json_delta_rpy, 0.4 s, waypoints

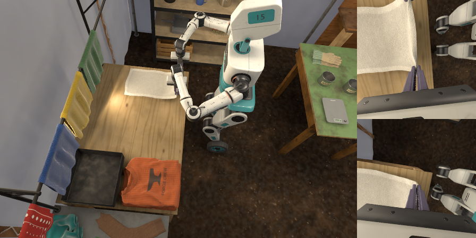R 430 -68 881, -6 -1 -100, -100 -5 6, 4. L 426 140 880, -6 -1 -100, -100 -6 6, 6. Base. Camera 375 1076 2304, 1 -46 -89, -99 -13 6

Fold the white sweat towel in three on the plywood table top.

{"right": {"position": {"x": -0.1, "y": -0.9, "z": 6.0}, "rotation": {"roll": -0.1, "pitch": 0.8, "yaw": 0.0}, "grip": 0.01}, "left": {"position": {"x": 1.6, "y": -0.9, "z": 6.1}, "rotation": {"roll": 0.0, "pitch": 0.3, "yaw": 0.0}, "grip": 0.06}}
